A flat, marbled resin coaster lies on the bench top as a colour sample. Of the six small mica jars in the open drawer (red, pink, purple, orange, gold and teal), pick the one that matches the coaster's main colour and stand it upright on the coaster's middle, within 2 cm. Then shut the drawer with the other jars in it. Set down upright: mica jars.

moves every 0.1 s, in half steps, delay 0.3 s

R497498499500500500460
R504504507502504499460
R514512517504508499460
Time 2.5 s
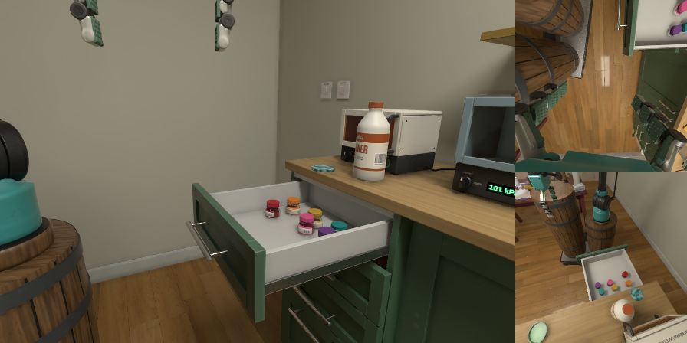C515 R474489331500600500598500521116

R527526533507516496500
R542542554511526495460
R550552566513532494460
R555554569515534493470
R555554569515536493500
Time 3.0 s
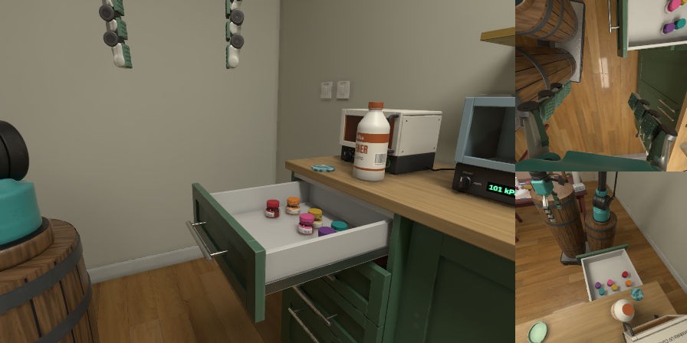C515 R477492335501600503599498515106

R555554569515536493500
R555554569516534491500
R555552569516534491500
R555552569515534493500
R557554568515534493500
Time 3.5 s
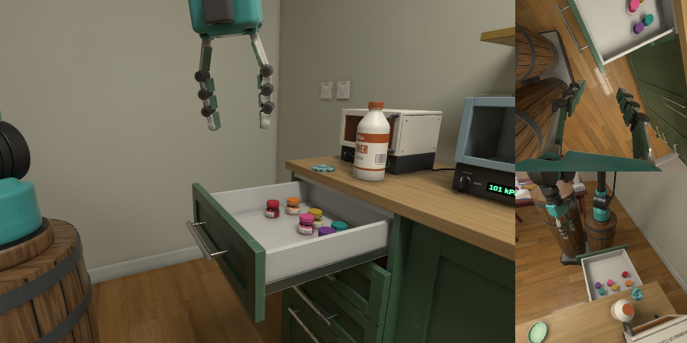C515 R495509355511598514597493478063

R557554568514534491500
R555552569514536491500
R555552569517536493500
R557554568517534493500
R557554568514534491500
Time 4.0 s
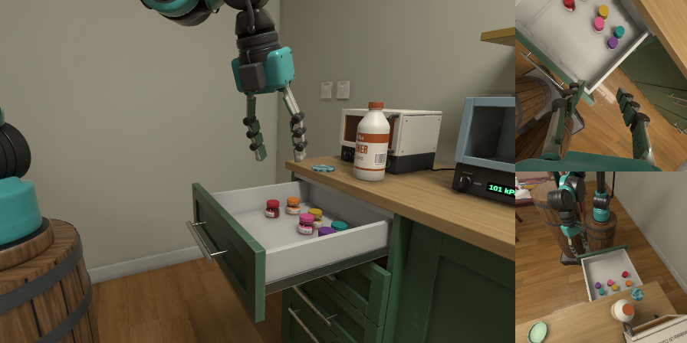C515 R511525374523595521584491447063

R557552568514534491500
R556554566515534493500
R556560564513532494500
R554566559511526495500
R554570550509520495500
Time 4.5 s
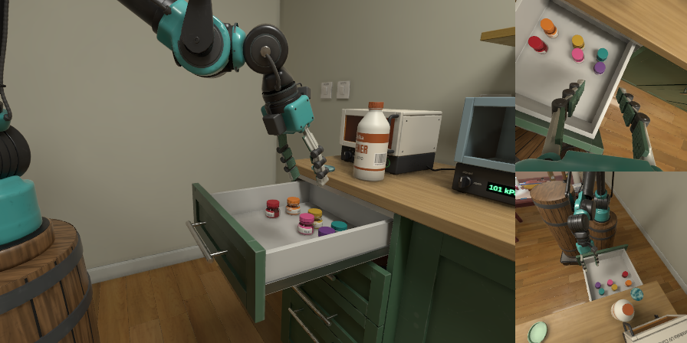C515 R527541393536590524562495422063

R545566536505512496500
R532552523504506499500
R518532511502502499500
R508514504
hold
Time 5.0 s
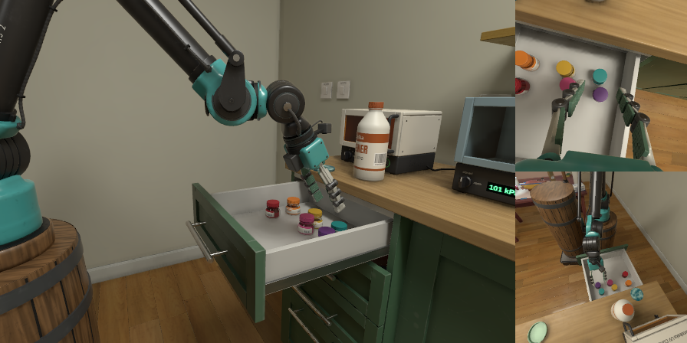C515 R541559407545587522545500411063

hold
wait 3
R499494496
hold
hold
R500500500
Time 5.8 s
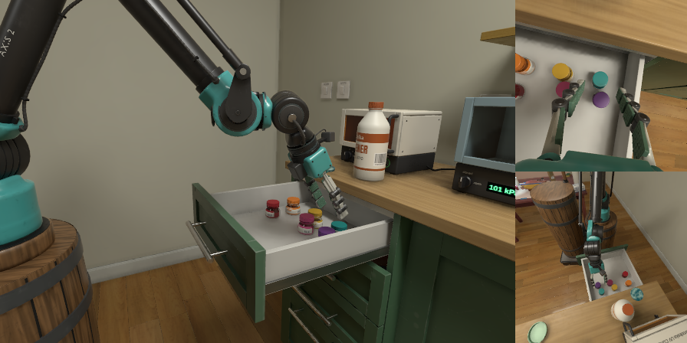C515 R543563408545587523545500411063

R506508505
R513520508
R518530511
R521536512
R520534510
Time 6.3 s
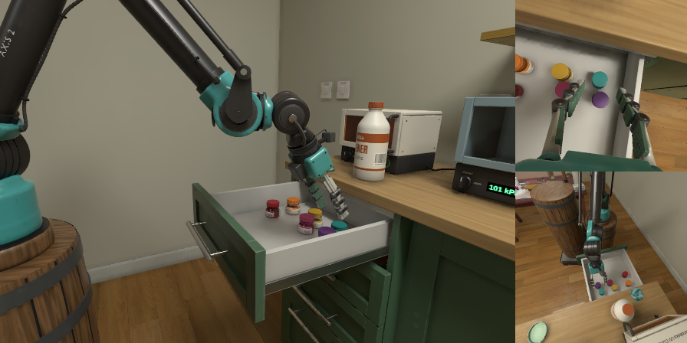C515 R544563408545587523545500411063

R515528508500500500469
R508516504
R503506501
hold
hold
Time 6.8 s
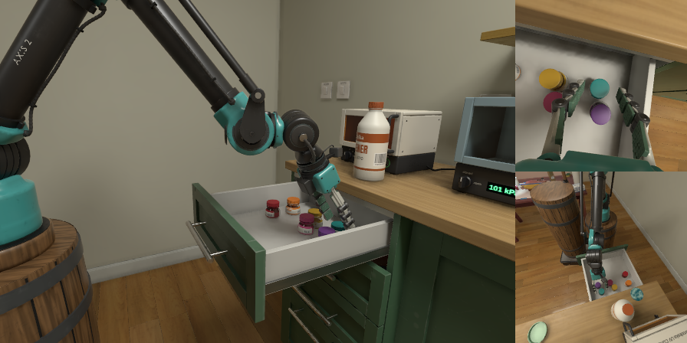C515 R549572411545587523545500411063

hold
hold
hold
R500496500500500500493
R500496500500500500504
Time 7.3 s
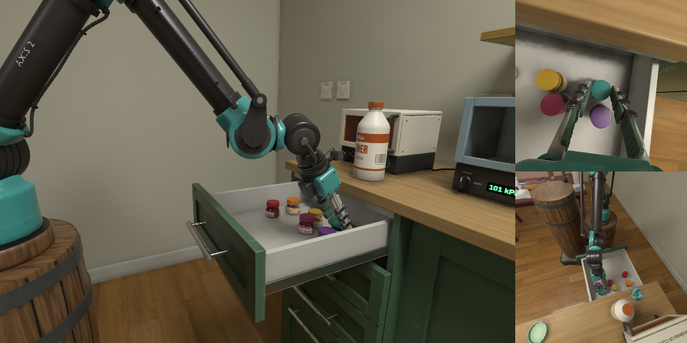C515 R550574411545587523545500411038

hold
hold
R501486504
R504470513
R501454523
R493442532
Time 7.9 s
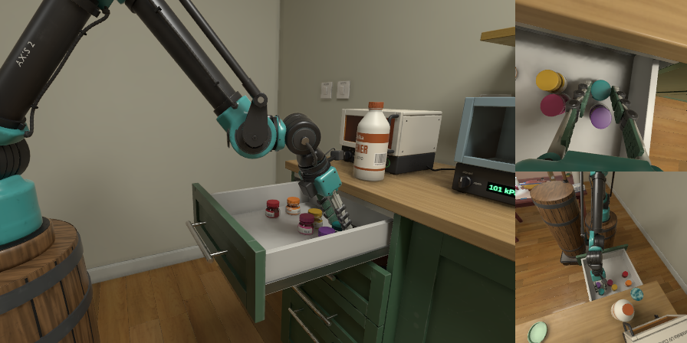C515 R550574411545587522545500411037

R480428542
R468418552
R459416557
R455418558
R458418561
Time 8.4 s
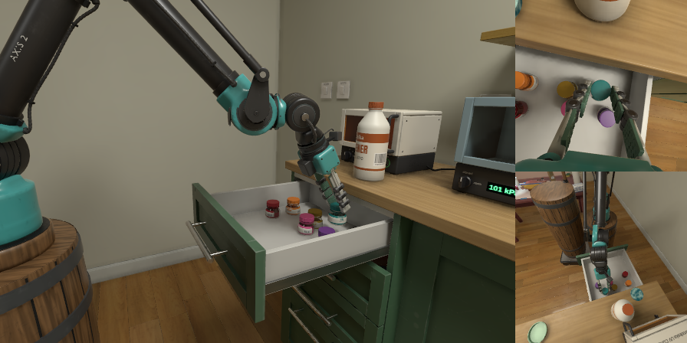C515 R549561419544587522545500411037

R465422568
R482436577
R504450585
R528466590
R542480587
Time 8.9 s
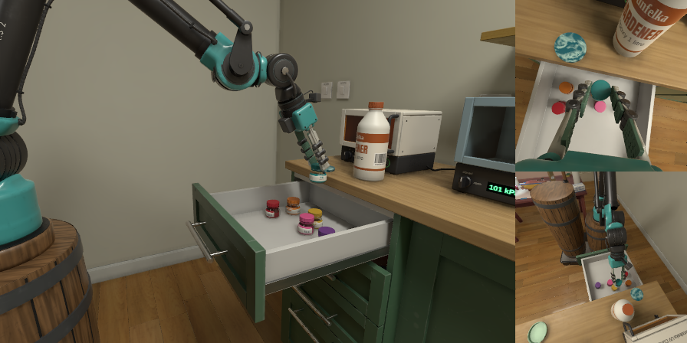C515 R538539436544587522545500411037

R542490568
R535494546
R520498523
R508502506
hold
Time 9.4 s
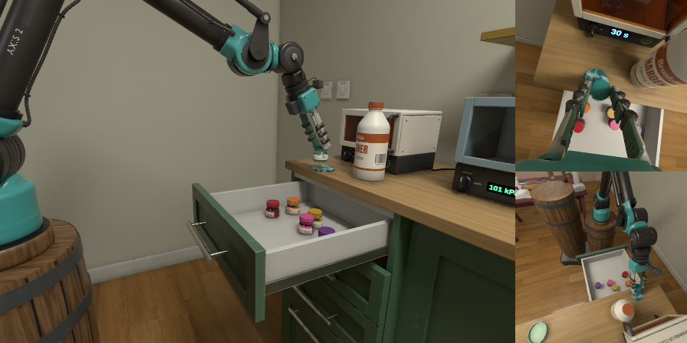C515 R546532459544587522545500411037

hold
hold
R499510498
R500522500
R500522500
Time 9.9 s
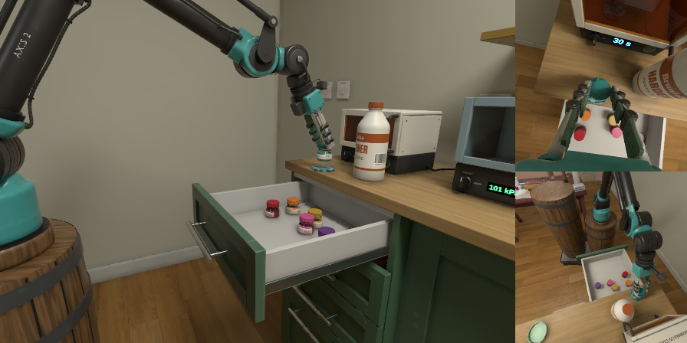C515 R549532462545587523545500411037

R497516499500500500520
R497508499
R499502498
R499500498
hold
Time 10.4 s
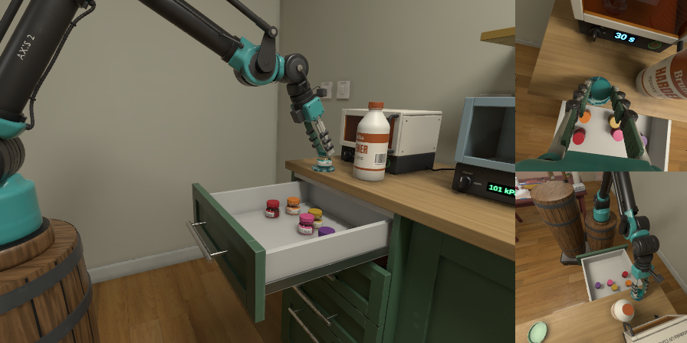C515 R549537462545587523545500411037

hold
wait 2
R492482494
R482466489
R469454480
R456452474
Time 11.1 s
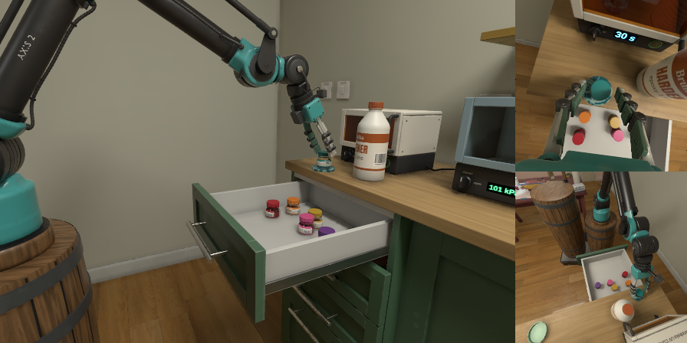C515 R549538462545587522545500411057

R441470460499500503500
R431496446497500505500
R423510436496500508500
R418516433496500508500
R416518432496500508500
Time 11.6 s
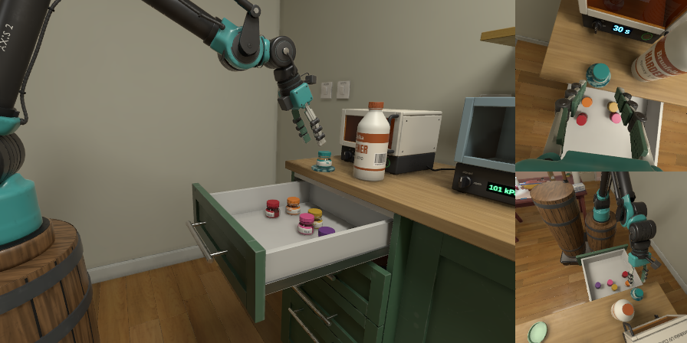C515 R539529456544587522545500411057

R415518430496500508500
R416516432496500508500
R416518432496500508500
R415518430496500508500
R415518430494500508500
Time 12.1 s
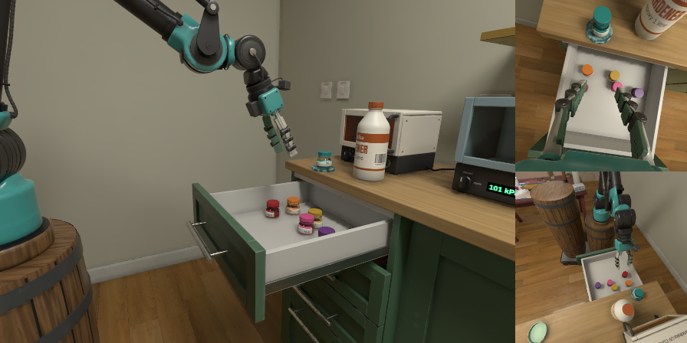C515 R515534437538590519545500411057

R416518432494500508500
R416518432496500508500
R415518430496502508500
R415518430494502508500
R416518432494500508500
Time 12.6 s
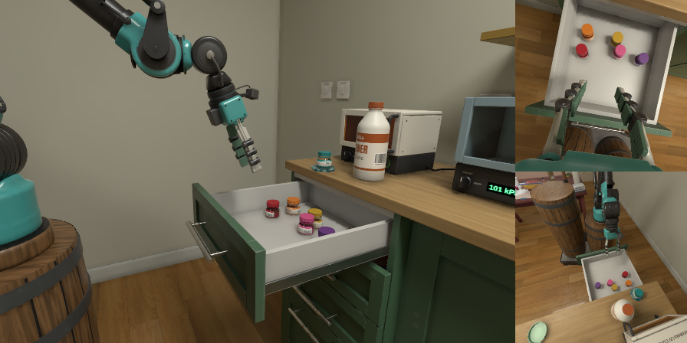C515 R492540418532593517545500411057

R418520433496500508500
R421532437496500508500
R430546442496500508500
R449560457
R468572472497500503500
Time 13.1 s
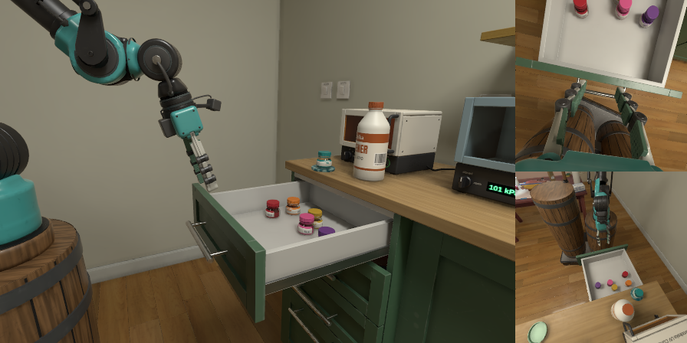C515 R469546400527595514545500411057

R485582486497500503500
R496584493
R502574499
R508560504
R518536509
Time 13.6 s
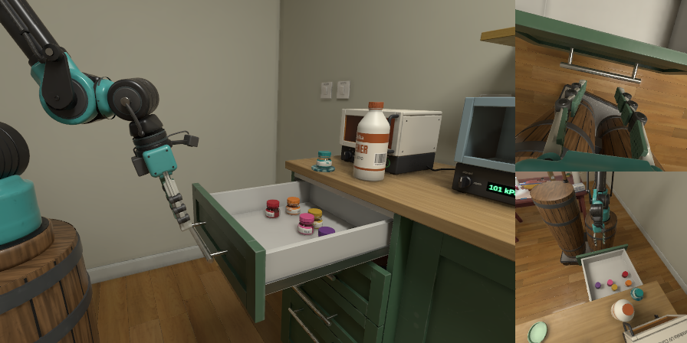C515 R458566392524596512545500411057

R530514516
R540500521
R553498528
R572498536
R585498543
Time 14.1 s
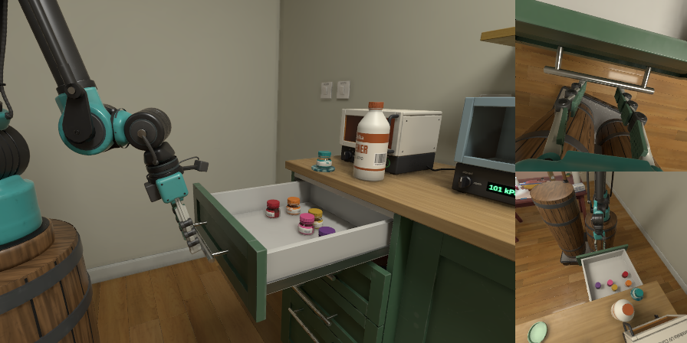C515 R463577395523597511545500411058

R592498547
R590496547
R590496547
R590496547
R590496545
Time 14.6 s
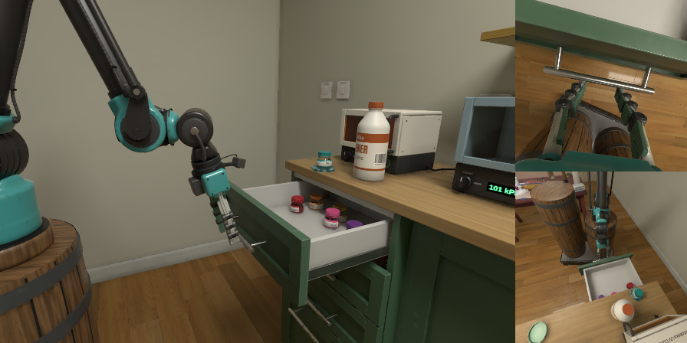C515 R485578405523597511545500411057

R588496546
R588496546
R588496546
R585496545
R578496541
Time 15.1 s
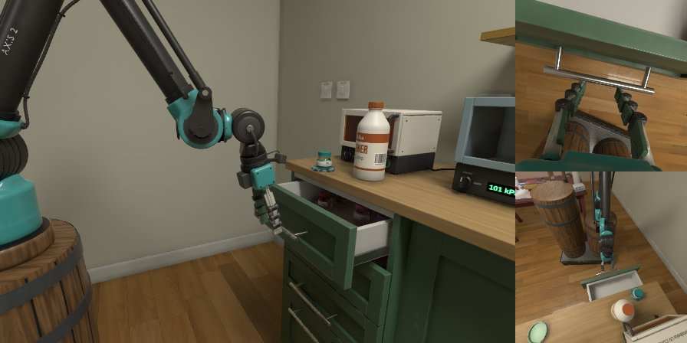C515 R510577418523597511545500411057

R557496528
R535496518
R523498512
R520498510
R518496509
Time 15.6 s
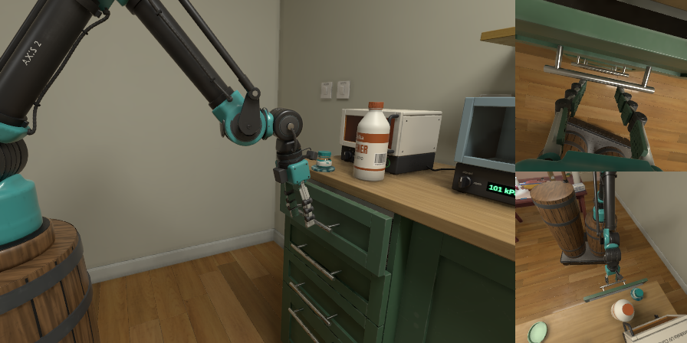C515 R530577428523597511545500411057

R515496508
R509498503
hold
hold
R495494497
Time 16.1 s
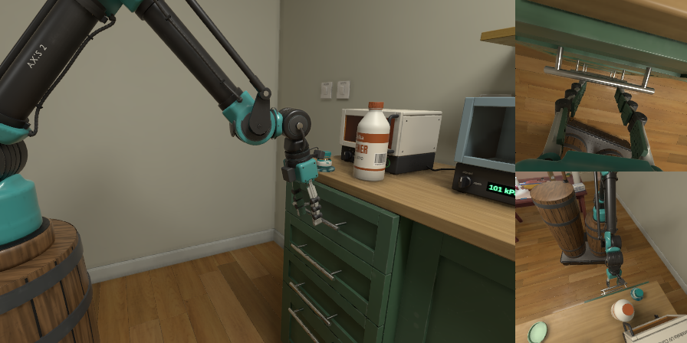C515 R535577431523597511545500411057

R482490491
R459476477
R442462470
R439454467
R444452469
R459462477
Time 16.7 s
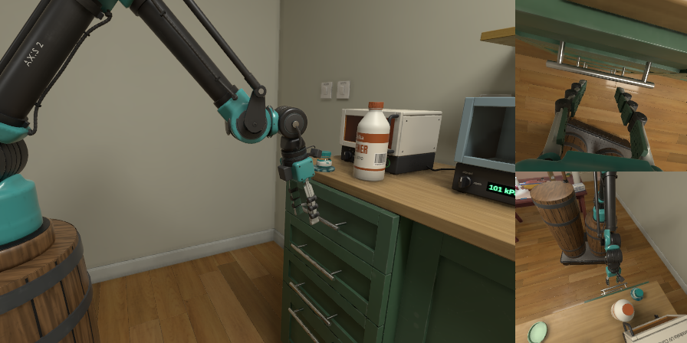C515 R531575429523597511545500411057

R475476487
R487488493
hold
hold
hold
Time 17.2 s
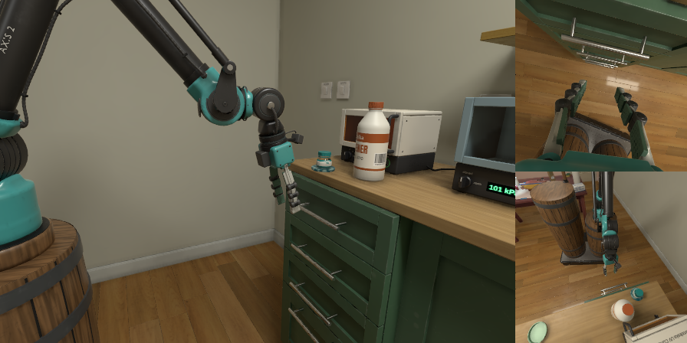C515 R518565422524596512545500411057

hold
hold
hold
hold
hold
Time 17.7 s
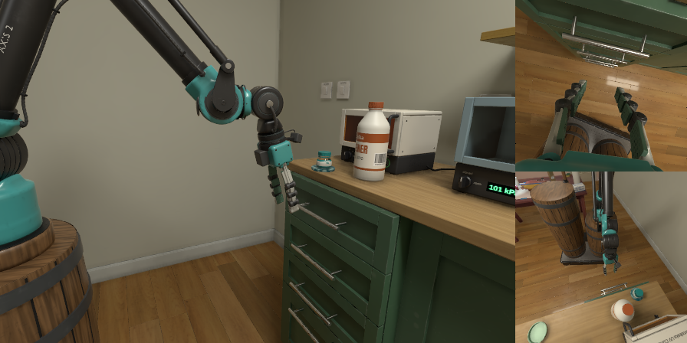C515 R518565422523597512545500411057

hold
hold
hold
hold
hold
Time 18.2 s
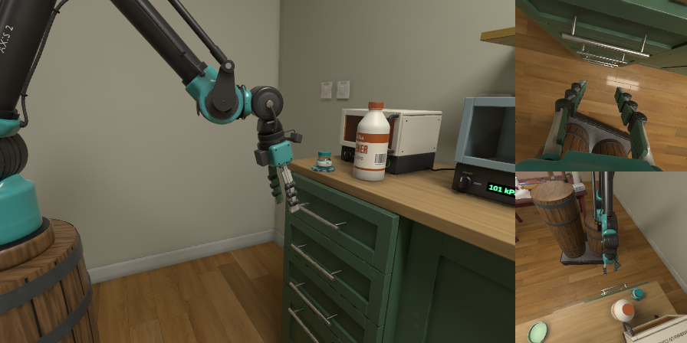C515 R518565422523597512545500411057

done
